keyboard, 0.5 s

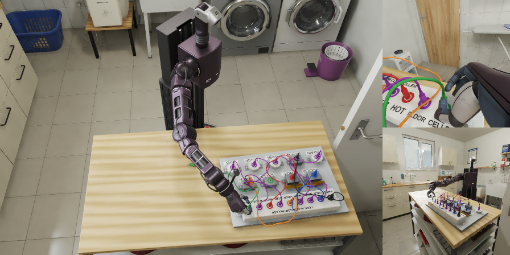R 207 1337 615, 70 71 10, 15 -1 -99, 7, tips 15 24 90, 16 52 91, 5 37 62, -8 34 55, -18 33 49. Base. Camera 1427, -2 79 61, 100 3 0

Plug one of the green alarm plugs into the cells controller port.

> d3 f1 w2 middle 0 0 1
